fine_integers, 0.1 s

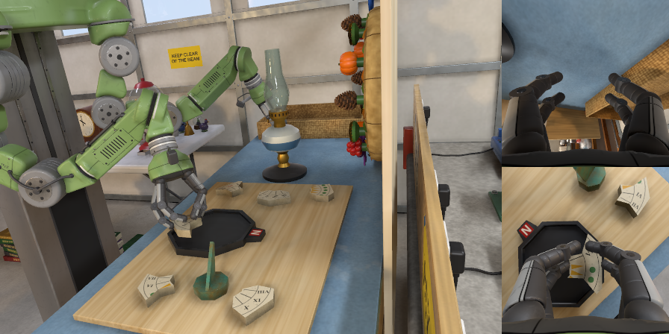R 462 -132 80, 35 -28 -89, -65 -76 -2, 5, tips 18 -14 142, 18 8 141, -18 32 146, -18 -32 146. L 430 523 125, 31 29 -90, -55 83 8, 68, tips 18 42 147, 18 -42 146, -18 -42 146, -18 42 146. Base. Camera 938 -742 446, -42 84 -34, 91 40 -12
46174,-13160,7954,27366,-10262,6631,544,1842,-1378,14217,1842,766,14053,-1842,3197,14627,-1842,-3214,14638,43005,52321,12475,-7674,26246,2793,6783,1842,4211,14686,1842,-4173,14650,-1842,-4173,14650,-1842,4170,14649,0,0,0

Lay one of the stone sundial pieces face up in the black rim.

45995,-13109,7466,27322,-10315,6474,555,1842,-1378,14222,1842,778,14053,-1842,556,13861,-1842,-570,13865,43099,52322,12423,-7674,26252,2796,6803,1842,4208,14686,1842,-4160,14687,-1842,-4160,14687,-1842,4160,14687,-9,-9,1
